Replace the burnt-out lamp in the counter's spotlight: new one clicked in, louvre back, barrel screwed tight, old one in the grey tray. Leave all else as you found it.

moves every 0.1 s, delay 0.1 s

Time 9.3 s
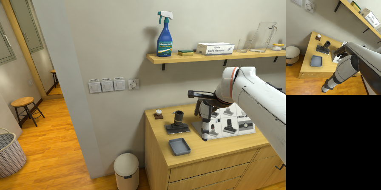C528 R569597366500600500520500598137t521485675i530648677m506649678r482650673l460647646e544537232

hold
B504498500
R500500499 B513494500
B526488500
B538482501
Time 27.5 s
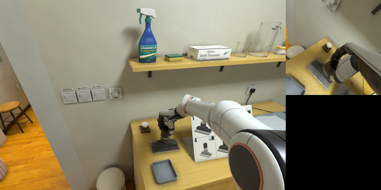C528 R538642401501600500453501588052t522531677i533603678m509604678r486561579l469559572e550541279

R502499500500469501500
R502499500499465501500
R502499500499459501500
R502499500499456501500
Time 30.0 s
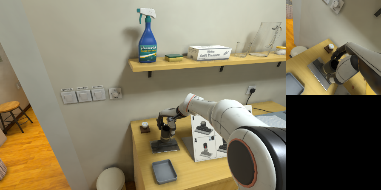C528 R538642401499600499463501593067t521522677i534610678m509610678r486557593l470555583e550540277

R499499499501520499500
R500498498501520499500
R500499499501520499500
R500499499500519499500
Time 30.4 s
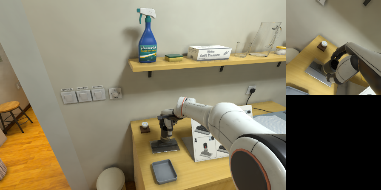C528 R538642401499600500493500600067t521522677i534610678m509610678r486557593l470555585e548539273

R500499499500519499500
R500498499500519499500
R500498499500519499500
R500499500500521499500
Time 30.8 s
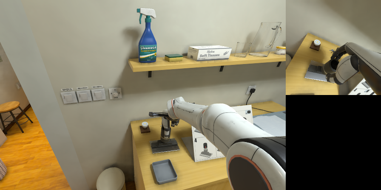C528 R538641401499600500518501598067t521522677i534610678m509610678r486557593l470555585e546539272

R500500500500524499500
R501499500500525498500
R501498500500528498500
R501499500500535499500
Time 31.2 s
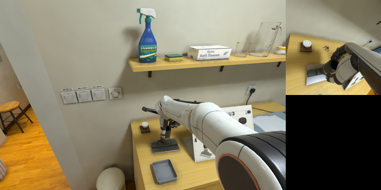C528 R538641401499600500554501584067t521522677i534610678m509610678r486557593l470555585e543540276

R501500500500542499500
R501500500499546499500
R501500500499547499500
R501500500499546499500
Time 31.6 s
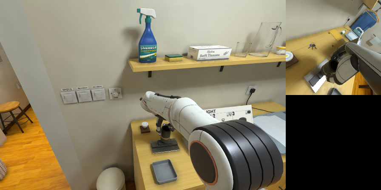C528 R538641402499600501594501533067t521522677i534610678m509610678r486557593l470555585e536546290

R501500499498545499500t500501500
R501501498498532500500t500506500i500494500m500494500
Rt500512500i500488500m500488500
R501500498499490500500t500512500i500488500m500488500
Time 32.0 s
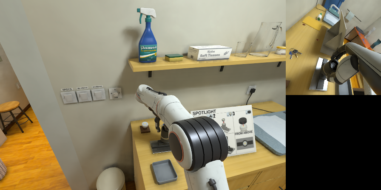C528 R538642401500600501599500488056t521528677i534604678m509605678r486557593l470555585e533555302

R500498499499470500500t500502500i499500500m500500499l501500499
R500498498500458500500t500507498i499501499m500499498r500501497l501501497
R500499498500454500500t501513497i499498499m500496498r500500496l501501496
R501498497501453500500t500514497i500495499r500500496
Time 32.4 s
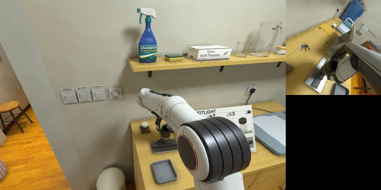C528 R538642402500600499591501541053t522530676i533603678m509604677r486557591l470556582e537546289

R501498498501453500500t500514498i500493499m500493499r500500496l501501496
R501498497501455501500r500500496
R501498498502463501500m500492498r500500496l501501497
R501498498502471501500t500514497r499501496l500501497
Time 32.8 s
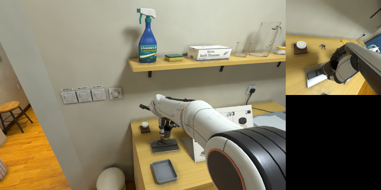C528 R537642401501600499548501588052t522530676i534602678m509604678r486557586l470557578e543540276

R501499498501474501500r499501496l500500497
R501499498501475501500r500501496l500501497
R501499498501478501500r500501497l500501497
R501499498500480501500
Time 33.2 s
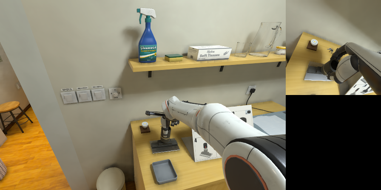C528 R537642401501600500513500599052t522530676i534602678m509604678r486558582l470558574e546539272

R501499498500481501500t500514498r499502498l500501498
R501499498500481501500
R501499498500481501500
R502499498500481501500r500502499
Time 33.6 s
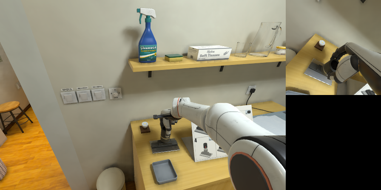C528 R538641401501600500484501599052t522531676i534602678m509604678r486560580l469559572e548539273

R502499498500480501500
R501499498500479501500
R501499499500480502500
R501499499500477502500
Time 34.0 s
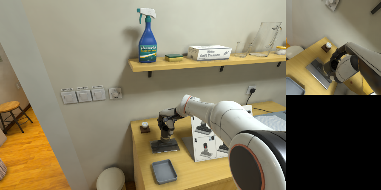C528 R538641401501600500455500589052t522531677i534602678m509604678r486561579l469559572e550540277

R501499499500472501500
R501499499499468501500
R501499499499464501500
R502500499499459501500
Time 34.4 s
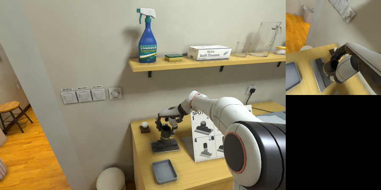C528 R538641401501600500420500560052t522530677i534602678m509604678r486561579l469559572e553545288

R502500499499455501500
R502499499499455501500
R501500499498461501500
R501500499498477500500
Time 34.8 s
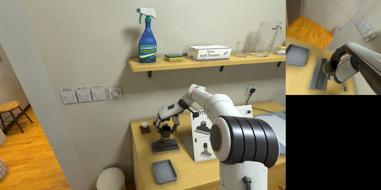C528 R538641401500600502400500499052t522530677i534602678m509604678r486561579l469559572e556557305

hold
hold
hold
Rt500509498i499496499m500495499
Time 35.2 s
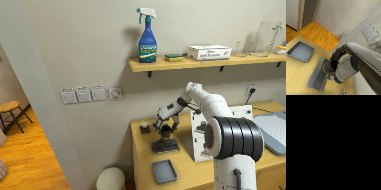C528 R538641401500600500400500493052t521531677i534602678m509604678r486561579l469559572e556559308

R501499499500501500500t500502500i500499500m500499500
Rt500499500i500501500m500501500
R501499499500504500500t500499500i500502500m500501500
R500500499500520500500t500498500i500502500m500502500
